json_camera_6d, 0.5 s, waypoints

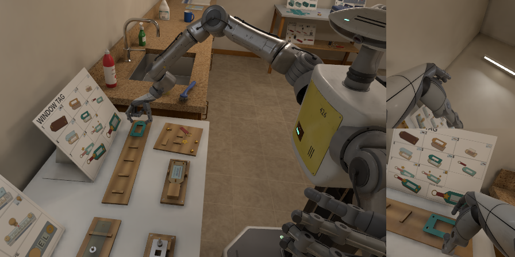R -252 -28 1217, -10 97 23, -99 -12 4, 33, tips 14 16 124, 16 84 126, 7 47 80, -11 43 71. L 151 100 341, -79 -43 44, 53 -12 84, 104, tips 9 10 133, 25 -112 135, 7 -113 135, -11 -113 131. Base. Camera 765, 6 -80 -59
{"right": {"position": [-0.252, -0.028, 1.217], "rotation": [-0.070, 0.221, -0.973, -0.992, -0.118, 0.045], "gripper": 0.033, "thumb": [0.014, 0.016, 0.124], "index": [0.016, 0.084, 0.126], "middle": [0.007, 0.047, 0.080], "ring": [-0.011, 0.043, 0.071]}, "left": {"position": [0.151, 0.100, 0.341], "rotation": [0.308, -0.895, -0.323, 0.528, -0.122, 0.840], "gripper": 0.104, "thumb": [0.009, 0.010, 0.133], "index": [0.025, -0.112, 0.135], "middle": [0.007, -0.113, 0.135], "ring": [-0.011, -0.113, 0.131]}, "base": [0.000, 0.000, 0.000]}

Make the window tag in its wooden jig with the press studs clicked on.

{"right": {"position": [-0.254, -0.003, 1.224], "rotation": [-0.076, 0.223, -0.972, -0.992, -0.113, 0.052], "gripper": 0.033, "thumb": [0.014, 0.017, 0.124], "index": [0.016, 0.084, 0.126], "middle": [0.007, 0.047, 0.080], "ring": [-0.011, 0.043, 0.071]}, "left": {"position": [0.151, 0.100, 0.341], "rotation": [0.309, -0.895, -0.323, 0.528, -0.121, 0.841], "gripper": 0.104, "thumb": [0.009, 0.010, 0.133], "index": [0.025, -0.112, 0.135], "middle": [0.007, -0.113, 0.135], "ring": [-0.011, -0.113, 0.131]}, "base": [0.000, 0.000, 0.000]}
